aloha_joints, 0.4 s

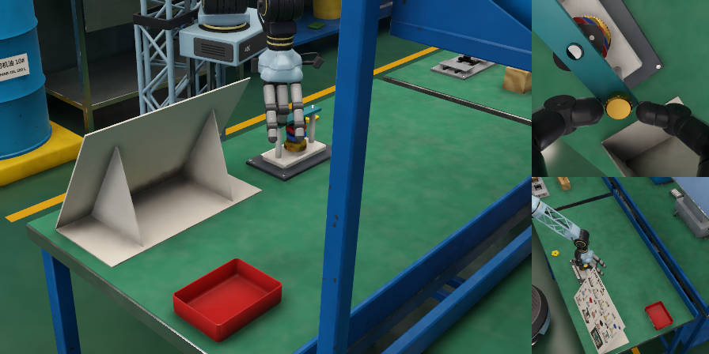R joints 52 29 5 105 -3 45 10, 496 -480 977, 2 -2 -100, 58 -82 3, 29, tips 0 -28 157, 30 116 163, 0 25 160, -30 118 163. Torso joints 485. Base. Camera 1174 -1846 1640, -41 78 -47, 88 47 2
[0.903, 0.504, 0.089, 1.833, -0.059, 0.780, 0.170, 0.19, 0.000, -0.028, 0.157, 0.030, 0.116, 0.163, 0.000, 0.025, 0.160, -0.030, 0.118, 0.163, 0.485, 0.000, 0.000, 0.000]

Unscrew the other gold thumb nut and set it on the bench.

[0.781, 0.504, -0.056, 1.834, 0.012, 0.784, 0.717, 0.20, 0.000, -0.028, 0.157, 0.030, 0.124, 0.157, 0.000, 0.026, 0.160, -0.030, 0.125, 0.157, 0.485, 0.000, 0.000, 0.000]
